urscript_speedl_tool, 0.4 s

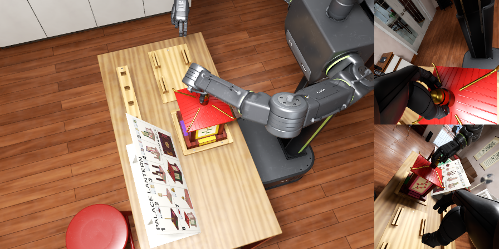R -1 1015 914, 1 100 0, -9 0 -100, 51, tips 13 8 105, 20 71 106, 5 71 105, -8 34 56, -18 33 50. L 74 1035 620, -7 98 -17, -39 -19 -90, 37, tips 13 -14 105, 20 -64 106, 5 -64 106, -8 -34 55, -18 -33 49. Base. Camera 1296, 1 90 44, 100 -1 0

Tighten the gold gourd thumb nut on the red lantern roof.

speedl(in_tool([0.000, 0.001, 0.000, 0.00, 0.00, 0.00]), a=5) # right
rq_move(95) # right
set_thumb([0.000, 0.000, 0.000]) # right
set_index([0.000, 0.000, 0.000]) # right
set_middle([0.000, 0.000, 0.000]) # right
set_ring([0.000, 0.000, 0.000]) # right
set_little([0.000, 0.000, 0.000]) # right
speedl(in_tool([0.001, 0.003, 0.004, 0.13, 0.26, -1.85]), a=5) # left
rq_move(138) # left
set_thumb([0.000, 0.000, 0.000]) # left
set_index([0.000, 0.000, 0.000]) # left
set_middle([0.000, 0.000, 0.000]) # left
set_ring([0.000, 0.000, 0.000]) # left
set_little([-0.001, 0.000, 0.002]) # left
set_base([0.000, 0.000, 0.000])
